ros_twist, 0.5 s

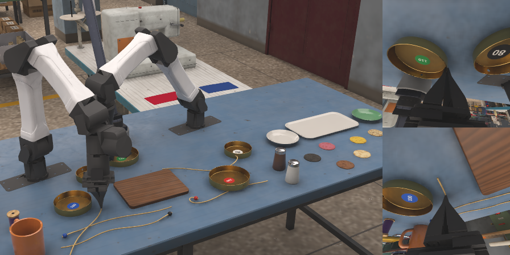R 321 -227 13, 26 -17 -95, 55 84 0, 0. L 112 -98 21, -41 6 -91, -12 -99 -1, 2. Camera 1367 -749 782, -71 56 -43, 61 79 1

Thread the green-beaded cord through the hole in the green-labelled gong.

right_twist: {linear: {x: 0.000, y: -0.004, z: 0.001}, angular: {x: 0.00, y: 0.00, z: 0.01}}
right_gripper: {position: 0.000}
left_twist: {linear: {x: 0.000, y: -0.002, z: 0.002}, angular: {x: -0.01, y: 0.00, z: 0.00}}
left_gripper: {position: 0.000}
